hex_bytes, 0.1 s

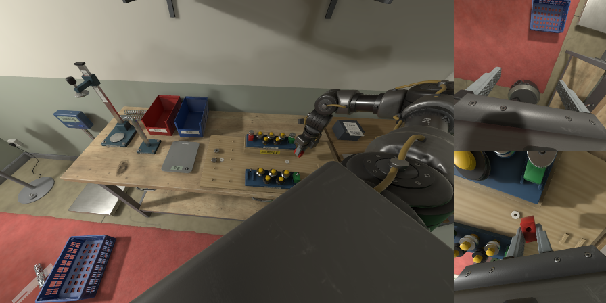R 367 604 487, 0 100 1, 89 0 45, 23. L -866 485 -125, -2 100 1, 9 -1 100, 110. Base. Head -32 52. Camera 701, -1 78 63, 100 1 0

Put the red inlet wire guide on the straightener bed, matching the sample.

8046D17DF7FE7FA8A6E47800800800800800800000800800800800800
